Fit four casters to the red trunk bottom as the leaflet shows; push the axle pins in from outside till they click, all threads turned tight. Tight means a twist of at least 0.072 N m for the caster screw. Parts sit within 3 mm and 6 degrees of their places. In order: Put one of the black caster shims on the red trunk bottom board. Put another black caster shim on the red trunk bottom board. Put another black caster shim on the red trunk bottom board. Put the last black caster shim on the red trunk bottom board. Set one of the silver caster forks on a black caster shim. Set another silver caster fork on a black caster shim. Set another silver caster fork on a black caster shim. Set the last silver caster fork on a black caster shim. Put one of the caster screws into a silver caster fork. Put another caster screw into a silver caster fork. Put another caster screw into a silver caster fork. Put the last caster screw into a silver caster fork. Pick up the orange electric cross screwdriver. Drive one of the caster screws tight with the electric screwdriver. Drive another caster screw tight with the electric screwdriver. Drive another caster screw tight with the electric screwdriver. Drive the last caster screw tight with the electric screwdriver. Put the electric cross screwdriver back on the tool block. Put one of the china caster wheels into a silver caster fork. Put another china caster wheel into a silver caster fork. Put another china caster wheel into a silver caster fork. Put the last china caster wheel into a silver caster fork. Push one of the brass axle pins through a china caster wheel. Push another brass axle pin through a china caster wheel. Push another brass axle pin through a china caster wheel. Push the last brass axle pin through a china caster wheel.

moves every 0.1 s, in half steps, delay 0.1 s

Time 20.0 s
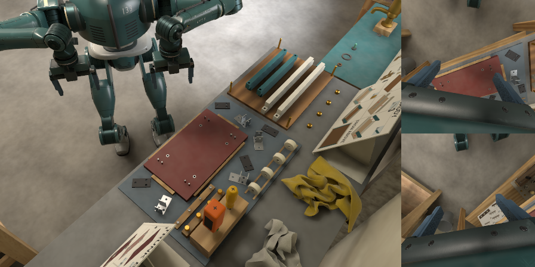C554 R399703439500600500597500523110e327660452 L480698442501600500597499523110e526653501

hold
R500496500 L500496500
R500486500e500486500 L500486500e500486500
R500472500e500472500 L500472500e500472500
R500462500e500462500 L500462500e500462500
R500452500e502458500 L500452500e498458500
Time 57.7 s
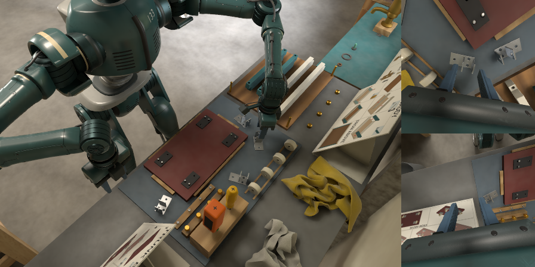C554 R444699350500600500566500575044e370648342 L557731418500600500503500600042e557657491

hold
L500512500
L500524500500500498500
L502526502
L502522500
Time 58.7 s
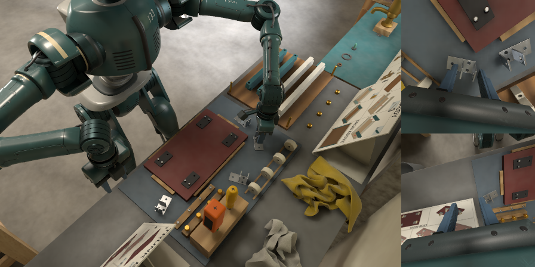C554 R444699350500600500566500575044e370648342 L557739418501600501503499600042e557660490

L500500500498500500477
hold
hold
hold
hold
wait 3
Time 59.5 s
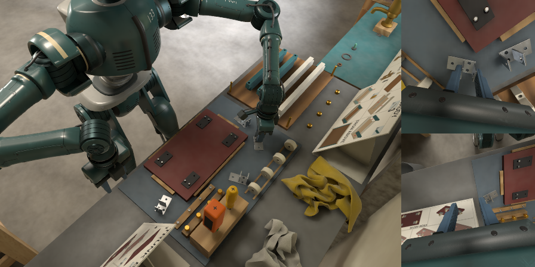C554 R444699350500600500566500575044e370648342 L558739418501600500503500600028e557660490

L500488500
L496472498
L478456493500508500500
L458450490502518500500
L452464488502532500500
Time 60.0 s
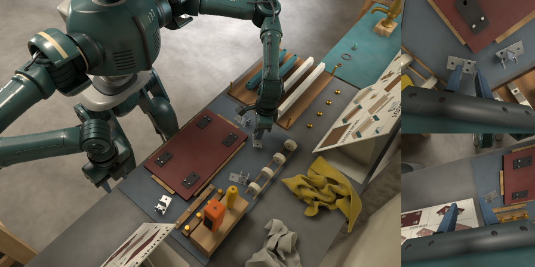C554 R444699350500600500566500575044e370648342 L554732417501600500507500600028e557658491

L455484486500546500500e499488480
L458496488500554502500e499490482
L460500490500554502500
L462502491500554500500
L464502491500552500500
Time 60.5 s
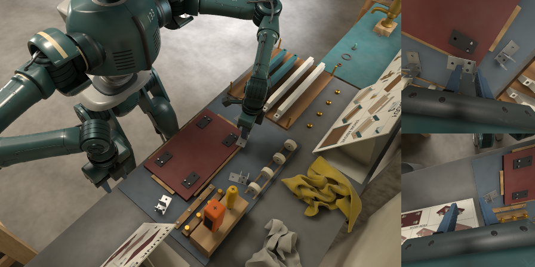C554 R444699350500600500566500575044e370648342 L542729414500600500550500586028e557655486

L478502493500532500500
hold
hold
hold
L492500510
L481502517
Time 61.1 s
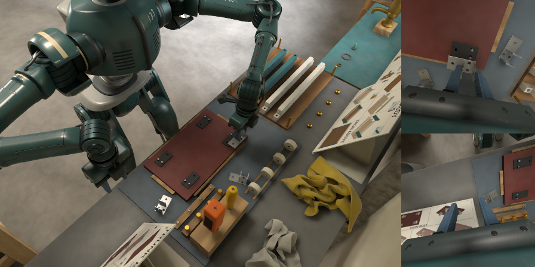C554 R444699350500600500566500575044e370648342 L538729413500600500566500575028e557656484

L477502521
L479504519
L488506512500498502500
L496508504
L500508500
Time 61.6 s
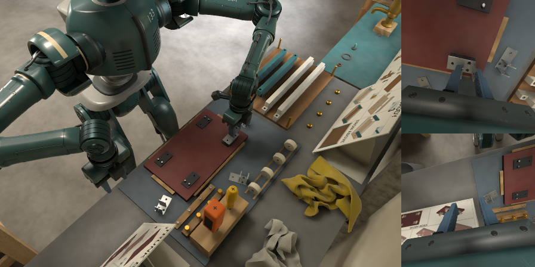C554 R444699350500600500566500575044e370648342 L534730417500600500566500575028e557657487

L500510500
hold
hold
hold
L500504500
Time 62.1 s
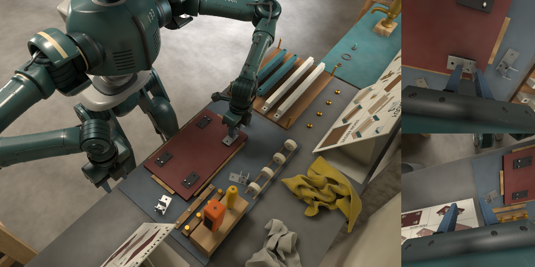C554 R444699350500600500566500575044e370648342 L534732417500600500566500576028e557658487

L500508500500500500512
L500506500
hold
hold
L500496500500500500495
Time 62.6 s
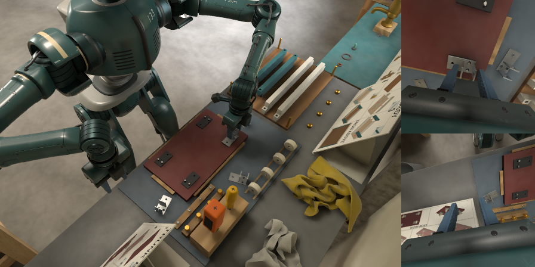C554 R444699350500600500566500575044e370648342 L534733417500600500566500576040e557658487

L500476498e502480500
L500454494500504500500
L505458472500522500500
L508474448500540500500
L509488434500554500500
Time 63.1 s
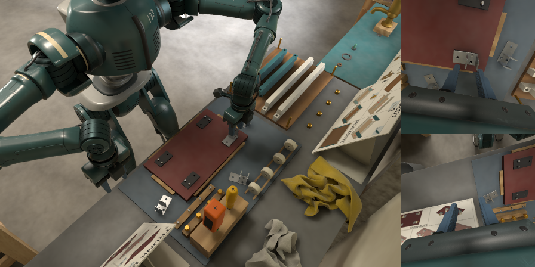C554 R444699350500600500566500575044e370648342 L534725413500600500574500568035e557654485

L511496432500560498500
L511500434500562498500
L511500434500564500500e480500443
L511500434500564500500e476498439
L511500432498562500500e474502443
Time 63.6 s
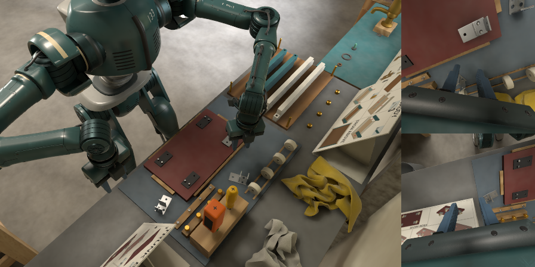C554 R444699350500600500566500575044e370648342 L537724395500600501599500516035e553654469

L511504432498562500500e470508443
L509512432498560498500e464512439
L508532442498542498500
L508546456498522500500
L505532476
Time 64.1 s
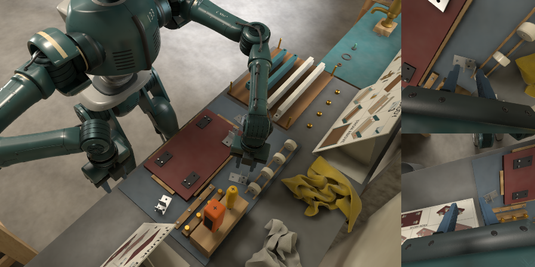C554 R444699350500600500566500575044e370648342 L539729378500600501595500468035e544657453

hold
L500502500500500498500
hold
hold
L500510500
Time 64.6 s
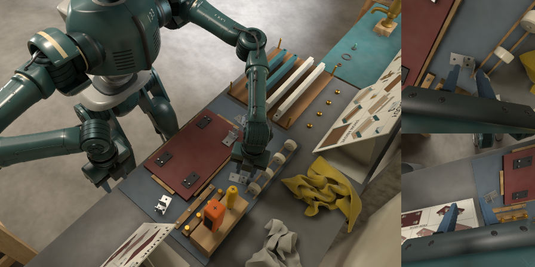C554 R444699350500600500566500575044e370648342 L540732376500600501594500467035e541660449

L502522502
L500524500
L500520500
L500520500
L502520500
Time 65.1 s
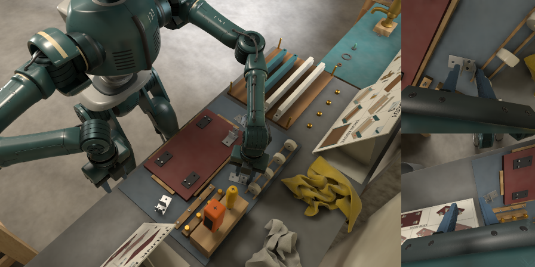C554 R444699350500600500566500575044e370648342 L540737376500600501594500467035e540663449

L500512500
hold
hold
L502498500500500500484
hold
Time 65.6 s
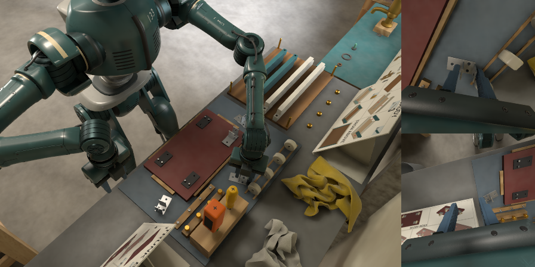C554 R444699350500600500566500575044e370648342 L540739376500600501594500467034e540664449

L500500500
hold
hold
hold
L500486500
L498470504
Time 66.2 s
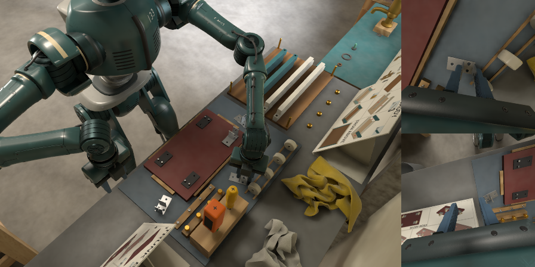C554 R444699350500600500566500575044e370648342 L540739376501600501594500467028e540664449

L487446526500496500500e529464533
L474432555500490500500e544452552
L467442581500470500500e549460572
L460468597502448502500e543474576
L456488600502434502500e537482578
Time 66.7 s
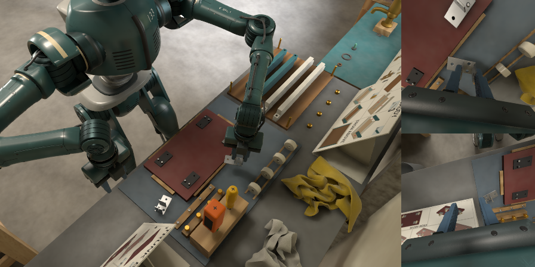C554 R444699350500600500566500575044e370648342 L534725389501600500598499482028e548655460

L456498600502430502500
L456500600502430502500
L456500598502430500500
L456502598502430500500
L458506596502432502500
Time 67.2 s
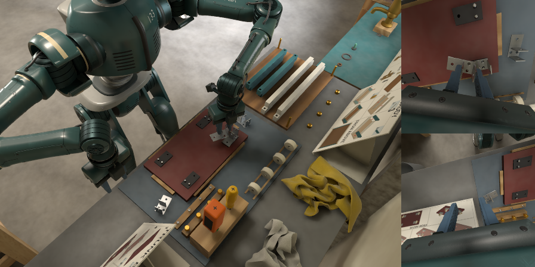C554 R444699350500600500566500575044e370649342 L522724416501600500589499546028e556653480

L463520585502446502500
L469532567502462500500
L485522535500480500500
L496506512
hold
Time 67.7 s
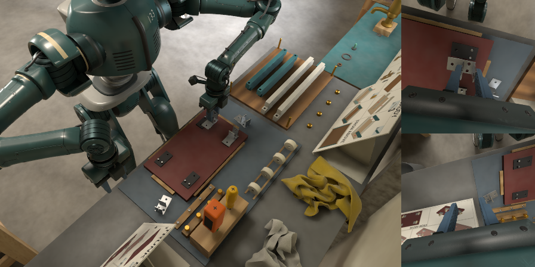C554 R444699350500600500566500575044e370649342 L515729433500600500566500575028e558657493

hold
L490502508
L479504517e498500498
L477504521e500498502
L479504519
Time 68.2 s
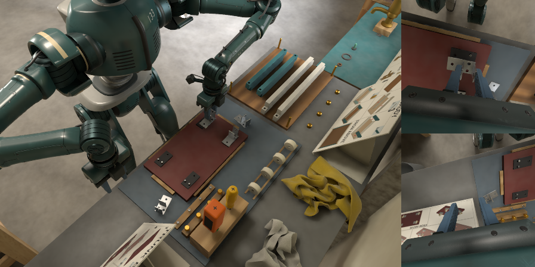C554 R444699350500600500566500575044e370648342 L512729436500600500566500575028e558657493

L488508512502500500500
L496508504
L500508500
L500508500
L500506500
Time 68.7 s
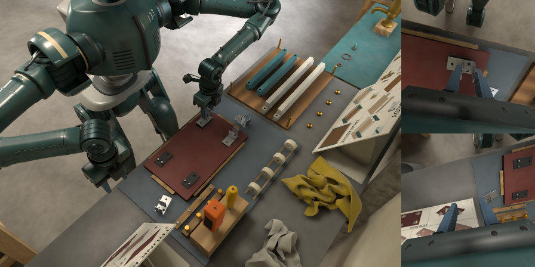C554 R444699350500600500566500575044e370648342 L510731438500600500566499575028e558658493

hold
hold
hold
L500504500
L500508500500500500512
L500506500
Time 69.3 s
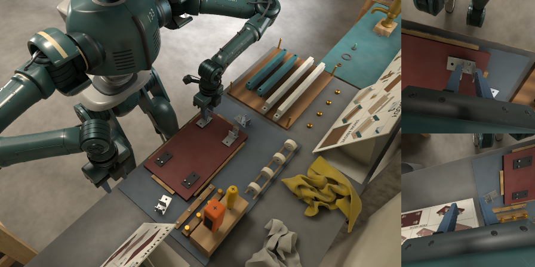C554 R444699350500600500566500575044e370648342 L510733438500600500566499575028e557659493

hold
hold
L500496500
L504470500
L510446500500496500500
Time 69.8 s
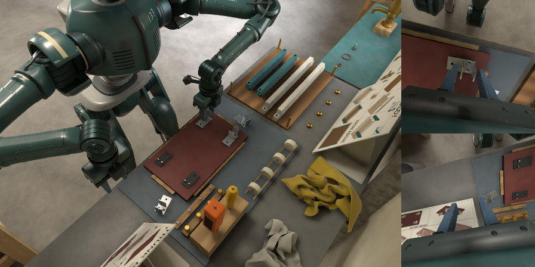C554 R444699350500600500566500575044e370648342 L510732438500600501566499575040e557659493

L528456499500474500503
L546480498500450500500
L556494498500434500500
L556498500500430500500e499494534
L556500498500430500500e499496532
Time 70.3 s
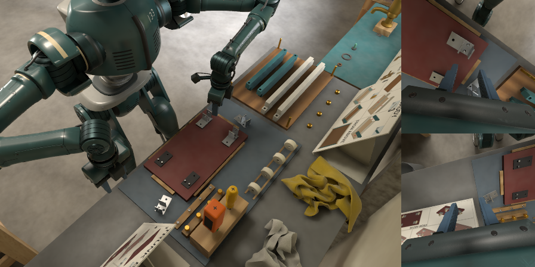C554 R444699350500600500566500575044e370648342 L521724437500600500532500595043e558655501

L556500498500430500500e497500526
L556500498500430500500e497498522
L556502498500430498500e497500518
L556504498500430498500e497502514
L556512500500434500500e497504514
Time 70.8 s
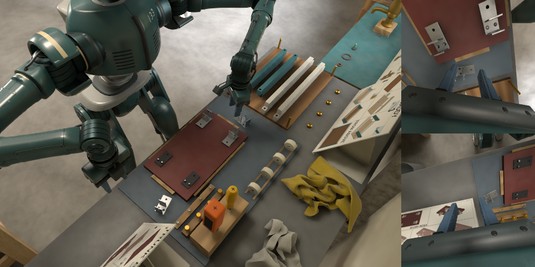C554 R444699350500600500566500575044e370648342 L536724437500600500466500594043e557654508

L554530500500450500500
L546544498500470500500
L526532499
L508510500498498498500
hold
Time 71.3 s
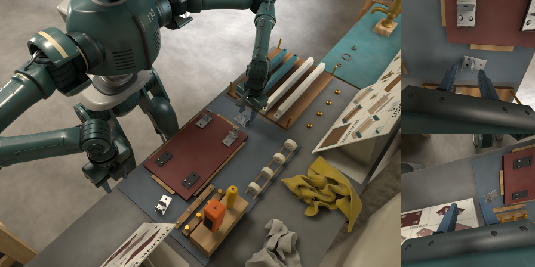C554 R444699350500600500566500575044e370648342 L547732437500600500437500578043e557657509

L498500500500500500500
hold
L500502500
L500510500
L500520498
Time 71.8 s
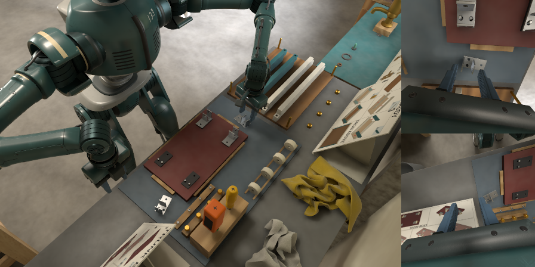C554 R444699350500600500566500575044e370648342 L547732437500600500437500578043e557657509

L500522498
L500520500
L500520500
L500518500
L500512500
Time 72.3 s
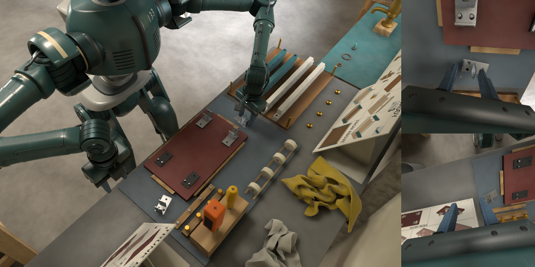C554 R444699350500600500566500575044e370648342 L547738437500600500437500578043e557660508

hold
hold
L500498500500500500476
hold
L502500500
hold
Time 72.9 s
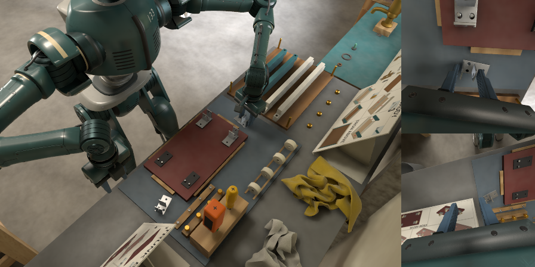C554 R444699350500600500566500575044e370648342 L547739437500600500437500578033e557660508

hold
hold
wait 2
L500488500
L496470498
L479444485
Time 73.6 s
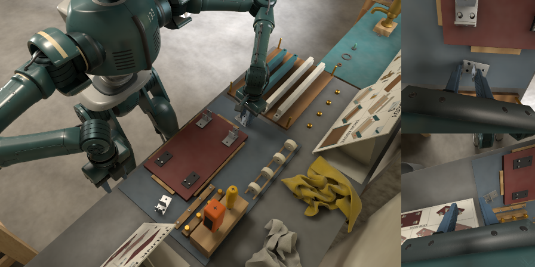C554 R444699350500600500566500575044e370648342 L547737437500600500437500578028e557660508

L459424472e507466474
L445418462502506500500
L440426458502514500500
L426448449500530500500
L414472441500548500500
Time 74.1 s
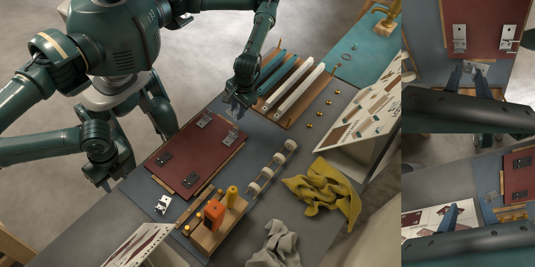C554 R444699350500600500566500575044e370648342 L534718428501600500443500582028e558653500

L409488434500560500500
L405496432500564502500e482498393
L403500432500566502500e474498393
L405500434498566500500e464498395
L405500432498566500500
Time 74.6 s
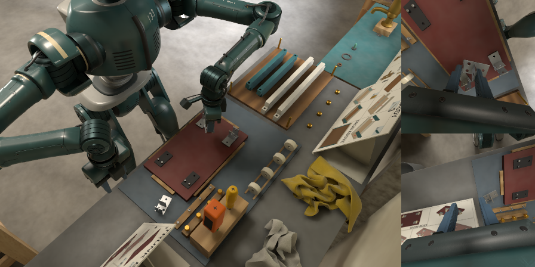C554 R444699350500600500566500575044e370648342 L508715410500600501498499600028e554652472

L407500432500566502500
L405502432500566502500
L407504434498564502500
L420522445498552500500
L438540456498536500500e444518446
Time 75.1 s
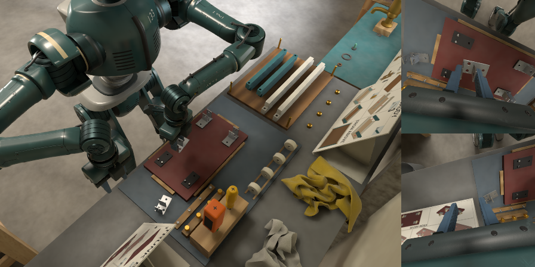C554 R444699350500600500566500575044e370648342 L482716391500600500557500582028e538654445

L459558470498518502500e463526469
L479562483500506502500
L492540494500500500500
L498514498
hold
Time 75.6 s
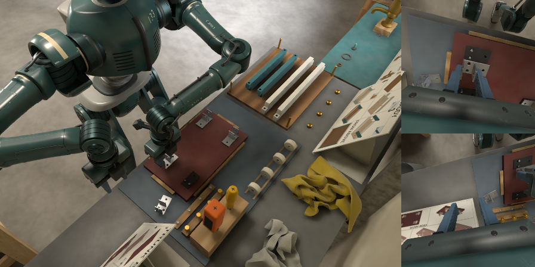C554 R444699350500600500566500575044e370649342 L473729386500600500566500575028e528660437

hold
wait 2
L490500510
L481502519
L477504521
L479504519
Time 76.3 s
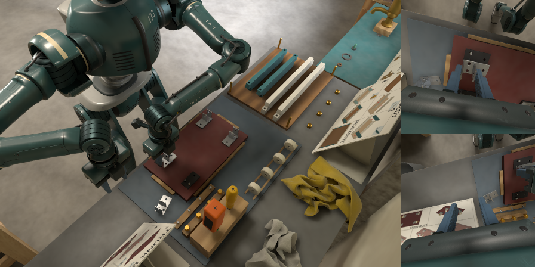C554 R444699350500600500566500575044e370649342 L472729388500600500566500575028e528661437

L485506513
L496508504
L500510500
L500508500
L500506500
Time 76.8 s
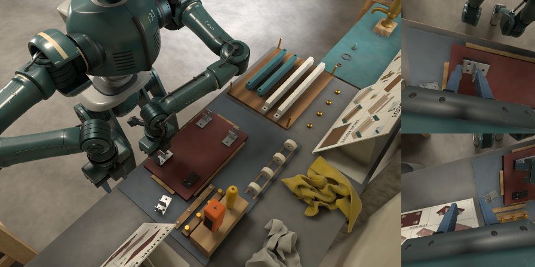C554 R444699350500600500566500575044e370649342 L469731390500600500566500575028e527662436

hold
hold
hold
L500504500
L500508500500500500512
hold
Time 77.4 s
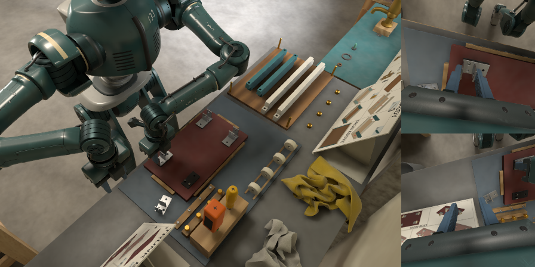C554 R444699350500600500566500575044e370649342 L469732390500600500566500575028e527663436

L500502500
hold
R502502500500504500497 L502496502
R510512500500528500497 L508472506
R518522499500554500500 L517450517
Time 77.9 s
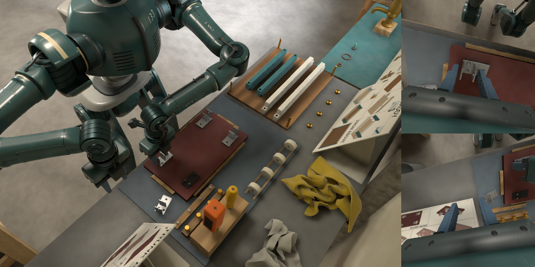C554 R444699350500600500567500574041e370649342 L469733390500600500566500575040e527663436

R522526499500566500500 L546452546e552464542
R522526501500568500500 L573464573e575466571
R524526503500568500500 L587470585e579474589
R524526501500568500500 L587470587e574478601
R522526499500568500500 L585470585e566476609
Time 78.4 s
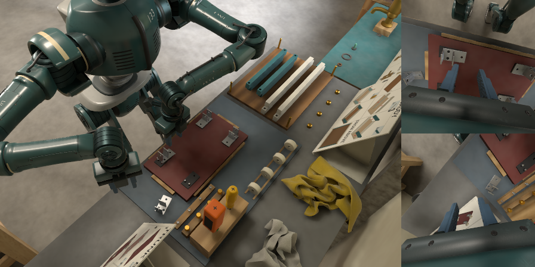C554 R450706350499600500597501525041e376649339 L483721404500600499566501575040e542655451

R522526499500568500500 L585472585e557474616
R522526499498568500500 L587472585e547478626
R522526501498568498500 L587472585e537478638
R522524501500568498500 L585470585500500500500
R522526501500568500500 L583472585
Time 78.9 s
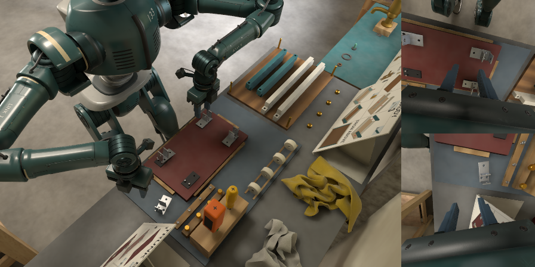C554 R456713349499600499592500461041e383651337 L507713428500600499566501575040e557649484

R524526499500566500500 L585472583
R522526499500568500500 L587470585
R522526501500568500500 L587470585
R522524501500566498500e524508497 L587472583
R522526499500568498500e522506497 L587472583500500500500
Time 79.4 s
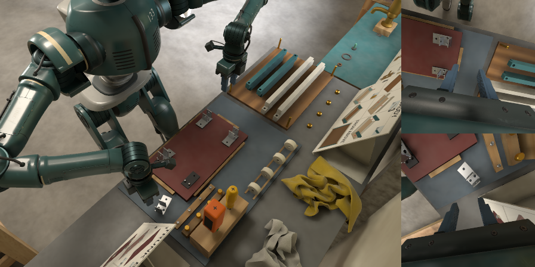C554 R462720349499600500550501414041e390655336 L531705451500600499566501575040e553647523

R522526499500568500500 L581474577
R522526499500568500500 L550484550
R524526501498568500500 L519494517
R524526499500568500500
R522524499500562500500
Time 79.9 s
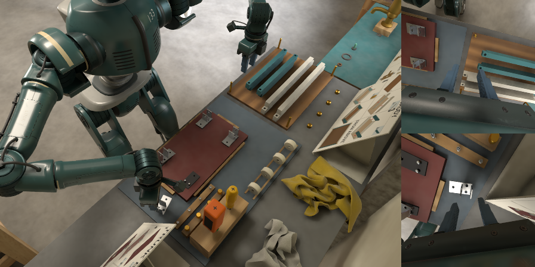C554 R468728349499600500488500401041e397658335 L547700467499600499566501575040e543648542

R512514500500538500500
hold
hold
hold
hold
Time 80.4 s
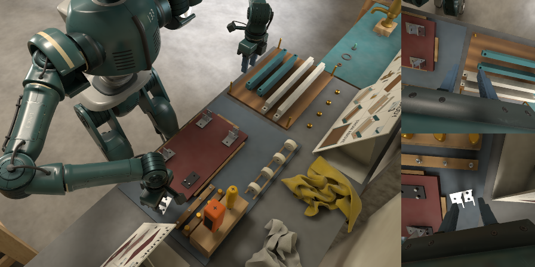C554 R471731349499600500459500409041e400660335 L547700466500600500566501575040e544648542

R498512500
R498524502498500498500
R498526502
R500522500
R500520500
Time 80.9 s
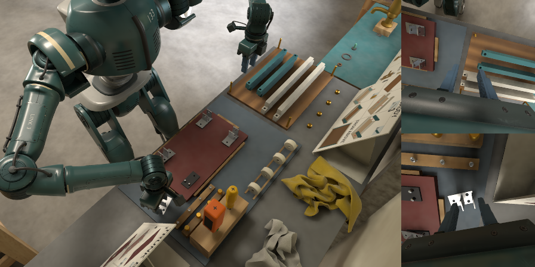C554 R471735349500600499459499409041e400662335 L547700466500600500566501575040e544648542

R500518500
R500510500
R500504500
hold
R500500500502500500478
hold
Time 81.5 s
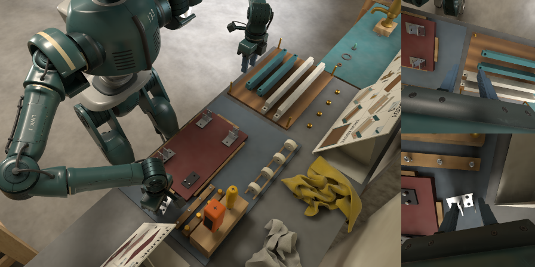C554 R471738349500600499459499409041e400663335 L547700466500600500566501575040e544648542

hold
hold
hold
hold
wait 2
R500486500e502486498
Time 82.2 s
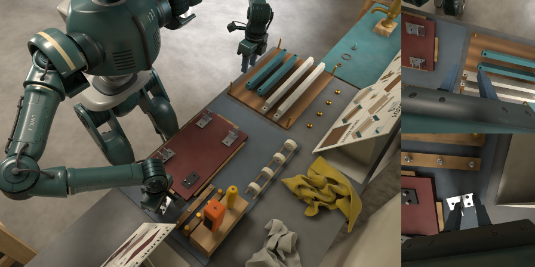C554 R471738349500600500459500409028e400663335 L547700466500600500566501575040e544648542

R502470504500502500500
R517454525498506500500
R532448551500510502500
R545462574500520502500
R553482584500530500500
